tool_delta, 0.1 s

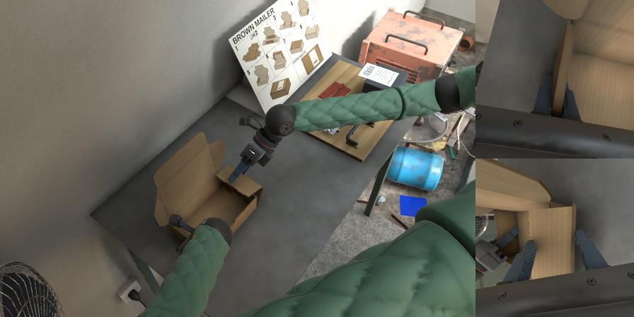R -58 965 691, -61 72 -34, 32 61 73, 58. L -196 1022 508, -44 83 34, 64 2 77, 10. Camera 1041, -5 79 61, 100 6 0

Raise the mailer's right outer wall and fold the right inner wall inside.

R500480514488506494502 L496501509501503501499
